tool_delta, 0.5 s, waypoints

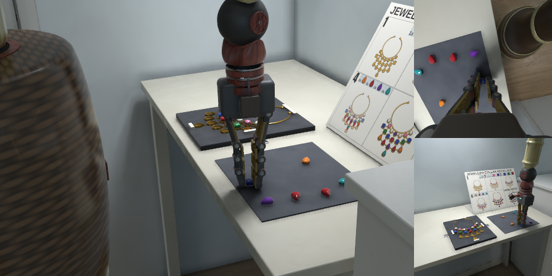R 50 439 849, 1 100 0, -100 1 -9, 14. Camera 1246, -2 39 92, 100 6 0

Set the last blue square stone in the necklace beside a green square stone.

R447492461499500495486
